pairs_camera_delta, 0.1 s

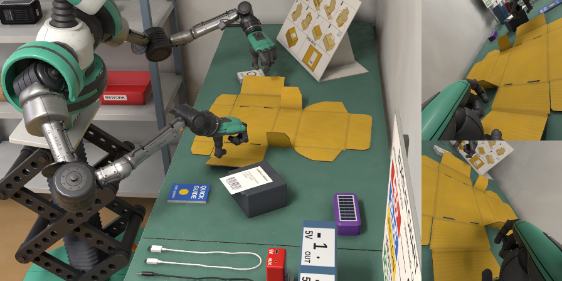R 62 22 1693, 25 74 62, 71 -57 40, 30, tips 17 16 107, 16 78 108, 7 43 74, -10 40 66, -21 39 60. L 173 -232 2079, 15 93 33, -35 -27 90, 31, tips 16 -15 107, 16 -78 107, 6 -44 74, -10 -40 66, -21 -39 60. Base. Camera 982, -8 -85 -53

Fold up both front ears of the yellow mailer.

R: position x=-31 y=-11 z=+27 rotation rx=-1.4 ry=-0.7 rz=+1.3 grip=-1 thumb thumb_x=+0 thumb_y=+0 thumb_z=+0 index index_x=+0 index_y=+0 index_z=+0 middle middle_x=+0 middle_y=+0 middle_z=+0 ring ring_x=+0 ring_y=+0 ring_z=+0 little little_x=+0 little_y=+0 little_z=+0 | L: position x=-40 y=+11 z=-6 rotation rx=+1.8 ry=-0.7 rz=+0.8 grip=-1 thumb thumb_x=+0 thumb_y=+0 thumb_z=+0 index index_x=+0 index_y=+0 index_z=+0 middle middle_x=+0 middle_y=+0 middle_z=-1 little little_x=+0 little_y=+0 little_z=-1 | base forward=+0 left=+0 turn_left=+0.0
